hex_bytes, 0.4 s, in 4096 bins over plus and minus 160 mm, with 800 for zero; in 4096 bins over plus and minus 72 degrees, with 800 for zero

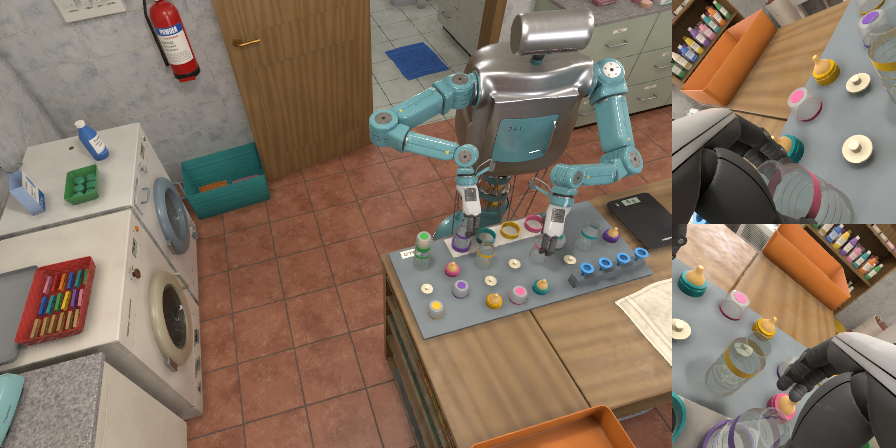R 327 1065 862, 0 100 0, -1 0 -100, 62, tips 15 8 124, 21 86 125, 4 85 125. L 550 1105 796, 0 100 0, 27 0 96, 45, tips 15 -17 124, 21 -76 125, 4 -76 125. Base. Camera 2063, -7 76 64, 100 9 0

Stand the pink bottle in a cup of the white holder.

92D82B59D80080080058E80080080080080080080080080082FAD86B6800800800B1B7FF7F37FF80180E7FE7FF80B7F4800800800
